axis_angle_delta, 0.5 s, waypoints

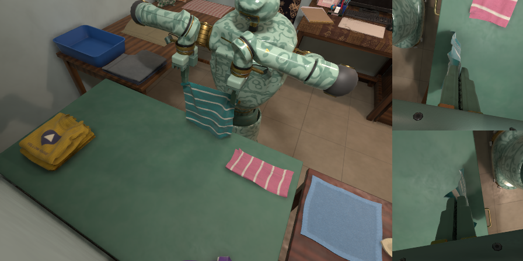R 452 -150 1021, 1 -1 -100, -100 -1 -1, 2. L 451 64 1009, 1 0 -100, 100 1 1, 2. Base. Camera 1053 218 1541, -57 -29 -77, -49 87 3

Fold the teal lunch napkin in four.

right position: 4.3 0.0 -3.2; rotation: 0.05 1.00 -0.02 0.5; gripper: 0.5
left position: 3.9 0.1 -3.2; rotation: -0.18 0.98 0.05 0.3; gripper: 0.0
base: 0.0 0.0 0.0
